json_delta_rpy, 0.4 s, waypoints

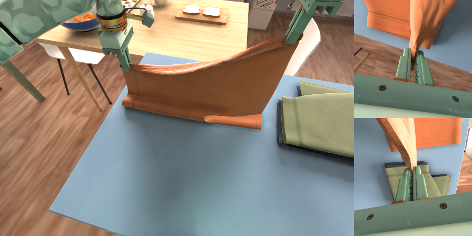R 564 -265 261, 1 -2 -100, 99 -14 1, 3. L 616 154 140, 1 0 -100, -99 13 -1, 9. Base. Head 0 55. Camera 186 0 474, 57 0 -82, 0 -100 0

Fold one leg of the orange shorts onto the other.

{"right": {"position": {"x": -21.2, "y": 6.7, "z": 9.2}, "rotation": {"roll": 0.0, "pitch": 0.0, "yaw": -2.1}, "grip": 0.00}, "left": {"position": {"x": -7.9, "y": 2.1, "z": 3.8}, "rotation": {"roll": 0.0, "pitch": 0.1, "yaw": -2.1}, "grip": 0.06}}
